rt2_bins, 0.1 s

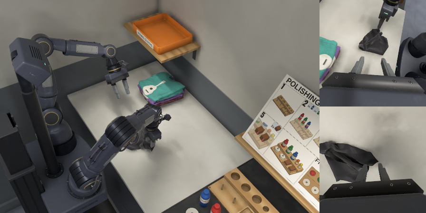R 418 -151 64, 0 5 -100, 1 -100 -5, 32. L 415 103 184, 1 -57 -82, -97 -21 14, 50. Base. Camera -160 -1043 1404, 40 57 -72, 83 -55 3

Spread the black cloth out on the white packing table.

0 128 128 126 128 128 128 173 128 128 128 128 128 128 138 128 128 128
